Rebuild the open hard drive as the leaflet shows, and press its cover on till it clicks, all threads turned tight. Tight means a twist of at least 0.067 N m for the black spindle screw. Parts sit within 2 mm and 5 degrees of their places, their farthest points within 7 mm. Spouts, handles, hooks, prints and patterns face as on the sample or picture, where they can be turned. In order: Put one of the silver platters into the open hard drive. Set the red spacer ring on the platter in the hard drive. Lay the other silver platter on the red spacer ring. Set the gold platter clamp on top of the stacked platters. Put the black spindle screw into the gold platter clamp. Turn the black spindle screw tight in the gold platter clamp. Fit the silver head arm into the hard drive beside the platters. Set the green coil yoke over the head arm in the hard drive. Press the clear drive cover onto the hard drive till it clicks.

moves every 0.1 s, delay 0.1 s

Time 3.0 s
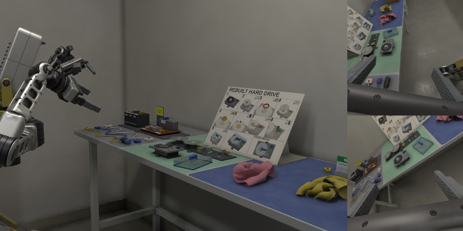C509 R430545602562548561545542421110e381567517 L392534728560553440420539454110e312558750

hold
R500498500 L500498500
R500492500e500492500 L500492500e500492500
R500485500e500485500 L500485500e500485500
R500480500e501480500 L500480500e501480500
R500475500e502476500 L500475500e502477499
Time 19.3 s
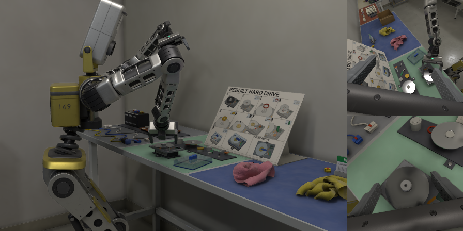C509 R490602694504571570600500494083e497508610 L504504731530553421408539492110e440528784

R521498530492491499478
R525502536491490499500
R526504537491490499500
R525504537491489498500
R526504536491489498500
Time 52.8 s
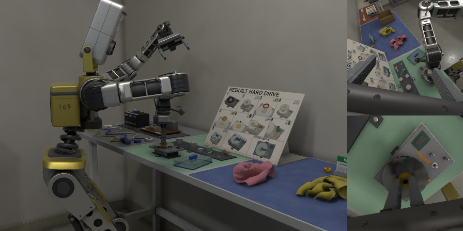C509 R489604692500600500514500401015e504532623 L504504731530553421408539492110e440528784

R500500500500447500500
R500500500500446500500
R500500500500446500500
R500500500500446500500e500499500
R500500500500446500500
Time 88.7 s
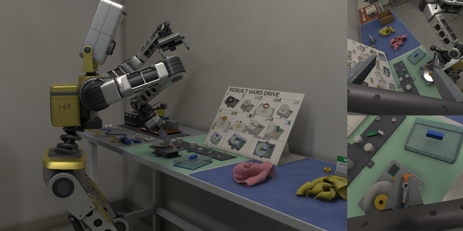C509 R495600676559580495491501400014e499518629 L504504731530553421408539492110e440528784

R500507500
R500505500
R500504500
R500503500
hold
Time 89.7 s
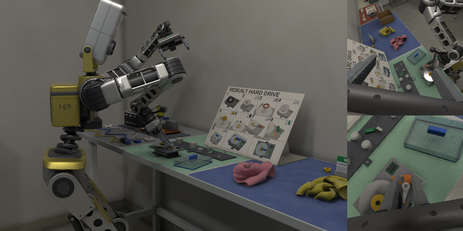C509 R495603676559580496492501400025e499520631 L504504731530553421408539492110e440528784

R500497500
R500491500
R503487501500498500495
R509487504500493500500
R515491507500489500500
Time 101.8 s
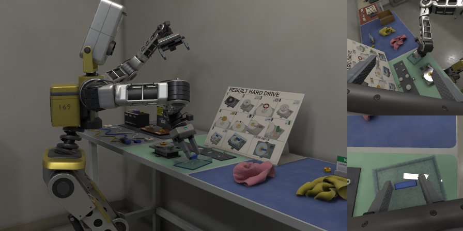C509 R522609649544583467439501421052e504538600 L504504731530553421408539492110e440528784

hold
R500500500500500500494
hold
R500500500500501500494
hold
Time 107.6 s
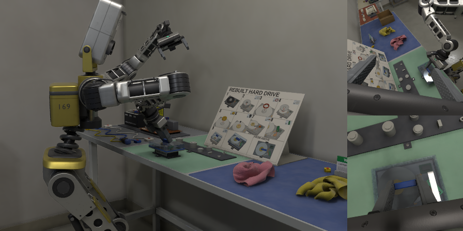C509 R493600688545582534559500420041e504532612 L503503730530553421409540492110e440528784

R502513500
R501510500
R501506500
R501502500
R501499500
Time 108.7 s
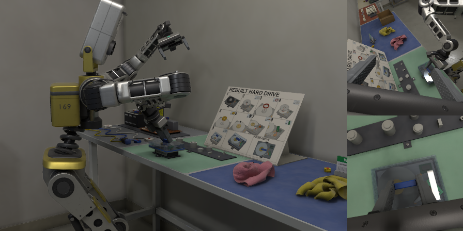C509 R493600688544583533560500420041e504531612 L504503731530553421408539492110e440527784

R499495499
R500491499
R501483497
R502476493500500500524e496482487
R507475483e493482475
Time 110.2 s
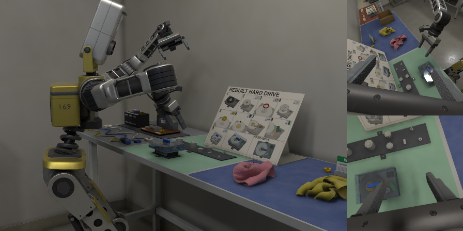C509 R505579663544583533560501420080e491523574 L504504731530553421408539492110e440528784

hold
hold
hold
hold
hold
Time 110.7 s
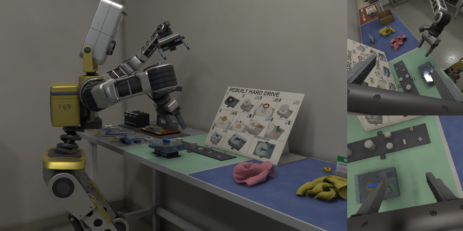C509 R505579663544583533559500420080e491523574 L504504731530553421408539492110e440528784

hold
hold
hold
hold
hold
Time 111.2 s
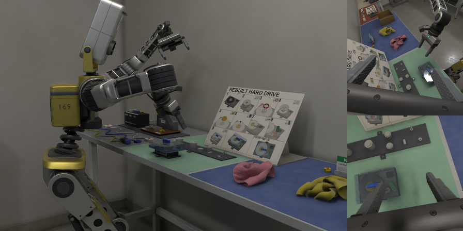C509 R505579663544583533559500420080e491523574 L504504731530553421408539492110e440528784

done
